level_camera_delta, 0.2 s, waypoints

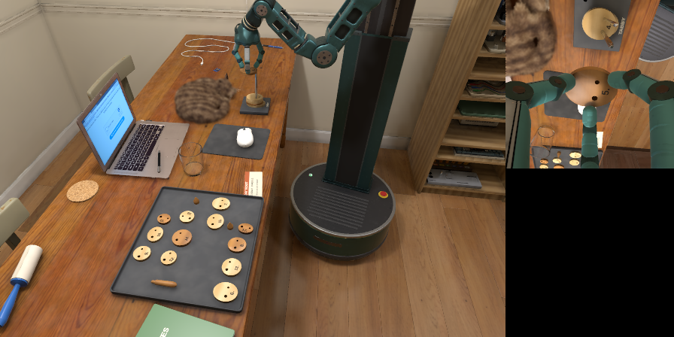R -30 608 1267, 0 100 -1, 85 0 -53, 44, tips 0 -27 152, 28 16 152, -27 16 153. Base. Camera 827, -1 67 75, 100 2 0

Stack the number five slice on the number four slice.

R499501497501499500485t500508497i488493496m512494496 B484500500
